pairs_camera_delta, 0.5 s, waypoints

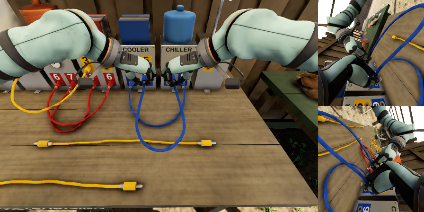R 42 -69 400, -12 36 92, -99 -12 -9, 6, tips 11 28 104, 18 42 106, 3 50 106. L -43 -70 402, 13 37 92, -99 12 9, 7, tips 13 -28 104, 14 -46 105, 3 -49 105. Base. Head 0 27. Camera 390, 0 -70 -71

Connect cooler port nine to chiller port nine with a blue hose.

R: position x=-3 y=+20 z=+110 rotation rx=-0.8 ry=+1.8 rz=+1.7 grip=-6 thumb thumb_x=+4 thumb_y=+21 thumb_z=-8 index index_x=-2 index_y=-12 index_z=-5 middle middle_x=+0 middle_y=-8 middle_z=-3 | L: position x=-4 y=+19 z=+108 rotation rx=+1.8 ry=+1.1 rz=+1.1 grip=-7 thumb thumb_x=+2 thumb_y=-18 thumb_z=-7 index index_x=+2 index_y=+14 index_z=-6 middle middle_x=+1 middle_y=+7 middle_z=-3 | base forward=+0 left=+0 turn_left=+0.0 | head pan=+0.1 tilt=+0.1
